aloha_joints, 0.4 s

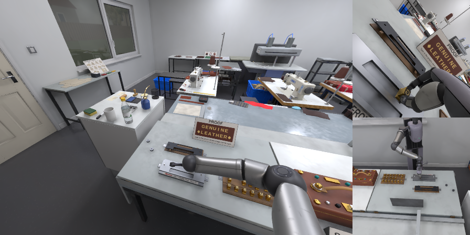R joints 88 34 69 97 -135 -69 100, 557 -83 46, 1 0 -100, 94 -34 1, 4, tips 13 29 104, 14 52 105, 5 38 53, -9 36 47. Torso joints 810. Base. Camera 140 -2 672, 82 0 -57, 0 -100 0
[1.533, 0.589, 1.199, 1.694, -2.362, -1.209, 1.738, 0.05, 0.013, 0.029, 0.104, 0.014, 0.052, 0.105, 0.005, 0.038, 0.053, -0.009, 0.036, 0.047, 0.810, 0.000, 0.000, 0.000]

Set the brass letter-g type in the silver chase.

[1.518, 0.589, 1.187, 1.687, -2.382, -1.199, 1.755, 0.00, 0.015, 0.039, 0.101, 0.015, 0.044, 0.102, 0.005, 0.037, 0.053, -0.009, 0.036, 0.047, 0.810, 0.000, 0.000, 0.000]
